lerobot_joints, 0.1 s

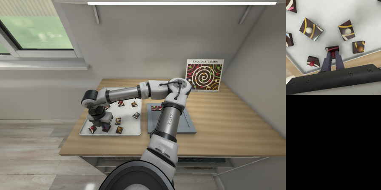R joints 39 100 -89 130 -82 84 -72, 567 162 27, 0 0 -100, -30 -95 0, 13. Torso joints 596. Base. Head -8 42. Camera 253 -12 534, 74 -10 -67, -14 -99 0
{"j1.pos": 39.4, "j2.pos": 100.0, "j3.pos": -88.7, "j4.pos": 130.3, "j5.pos": -81.5, "j6.pos": 84.3, "j7.pos": -71.9, "grip.pos": 12, "t1.pos": 595.9, "forward.pos": 0.0, "left.pos": 0.0, "turn_left.pos": 0.0, "pan.pos": -8.1, "tilt.pos": 42.0}

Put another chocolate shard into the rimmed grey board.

{"j1.pos": 39.4, "j2.pos": 100.0, "j3.pos": -88.7, "j4.pos": 130.3, "j5.pos": -81.5, "j6.pos": 84.3, "j7.pos": -71.4, "grip.pos": 8, "t1.pos": 595.9, "forward.pos": -0.2, "left.pos": 0.0, "turn_left.pos": 0.0, "pan.pos": -8.1, "tilt.pos": 42.0}
